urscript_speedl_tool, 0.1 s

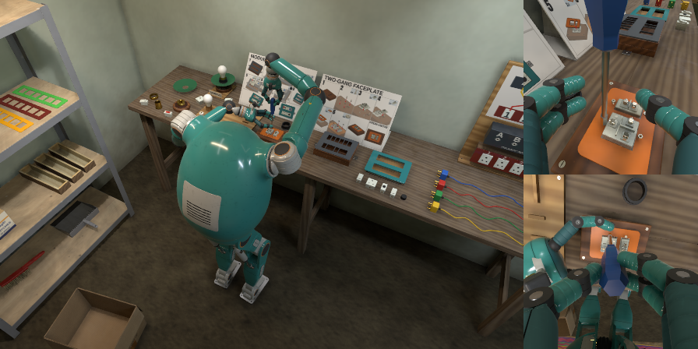R 52 1130 1554, 2 100 3, 96 -1 -29, 15, tips 0 -17 145, 12 14 146, -12 16 146. L 45 1256 1548, 94 33 -11, -12 1 -99, 49, tips 0 34 145, 12 -33 146, -12 -32 146. Base. Camera 2171, 0 73 68, 100 0 0

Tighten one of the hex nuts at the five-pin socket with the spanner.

speedl(in_tool([0.000, 0.001, -0.022, 0.01, 0.01, -0.30]), a=5) # right
rq_move(254) # right
set_thumb([0.000, 0.000, 0.000]) # right
set_index([0.000, 0.000, 0.000]) # right
set_middle([0.000, 0.000, 0.000]) # right
speedl(in_tool([0.000, 0.000, 0.000, 0.00, 0.00, 0.00]), a=5) # left
rq_move(156) # left
set_thumb([0.000, 0.000, 0.000]) # left
set_index([0.000, 0.000, 0.000]) # left
set_middle([0.000, 0.000, 0.000]) # left
set_base([0.000, 0.000, 0.00])
